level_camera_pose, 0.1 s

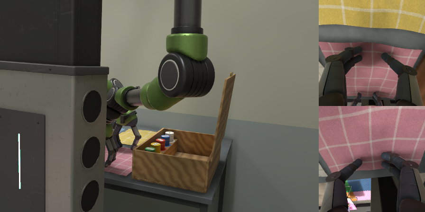R -189 379 961, 0 100 -1, 93 0 -37, 44, tips 0 -31 145, 12 29 146, -12 30 146. L -119 379 1139, 0 100 0, 93 0 -36, 44, tips 0 31 146, 12 -30 147, -12 -30 147. Base. Camera 1200, 1 18 98, 100 -5 0
R453595490500600499593500463044t500500500i500500500m500500500 L470595535500600500593500464044t500500500i500500500m500500500 B500500500

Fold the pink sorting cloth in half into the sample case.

R453595490500600499593500464044i500499500 Li500499500m500499500
